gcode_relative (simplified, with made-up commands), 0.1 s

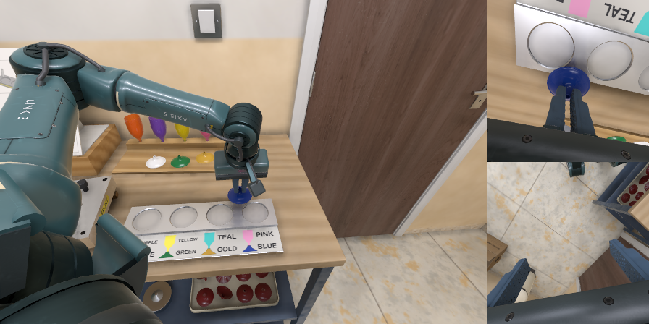R 378 -247 332, 0 0 -100, 0 100 0, 110. L 409 272 73, 19 18 -97, -65 76 1, 8. Base. Head 35 38. Camera 101 49 450, 65 45 -61, 57 -82 0

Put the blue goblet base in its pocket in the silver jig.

T2 G91 G1 X1.7 Y-10.2 Z-2.4 A0.0 B0.0 C0.0 S8.2
